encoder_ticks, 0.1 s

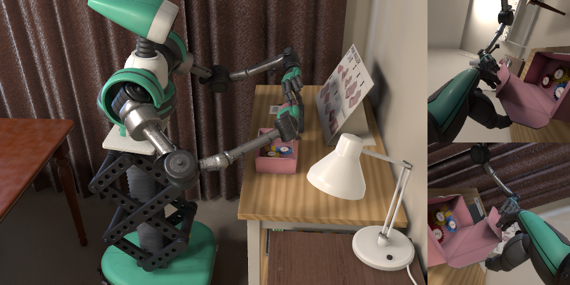R joints 60 45 -46 88 122 -61 -97, 561 -81 990, 42 54 -73, -36 83 42, 69, tips 15 5 124, 24 89 125, 6 88 125, -10 40 66, -22 39 59. L joints 50 28 -16 80 102 -86 -96, 570 121 990, 38 -57 -73, 40 81 -42, 69, tips 15 -5 124, 23 -90 125, 6 -88 125, -10 -40 66, -21 -39 59. Torso joints 234. Base. Camera 517 -1491 1798, -14 84 -52, 99 13 -5
2734,2556,1528,3051,3436,1349,946,69,15,5,124,24,89,125,6,88,125,-10,40,66,-22,39,59,2620,2368,1863,2957,3209,1066,953,69,15,-5,124,23,-90,125,6,-88,125,-10,-40,66,-21,-39,59,234,0,0,2048

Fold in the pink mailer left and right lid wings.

2685,2611,1528,3163,3390,1495,1055,69,15,5,124,24,89,125,6,88,125,-10,40,66,-21,39,59,2531,2391,1888,3084,3163,1184,1062,68,15,-5,124,24,-87,126,6,-88,125,-10,-40,66,-21,-40,59,234,0,0,2048
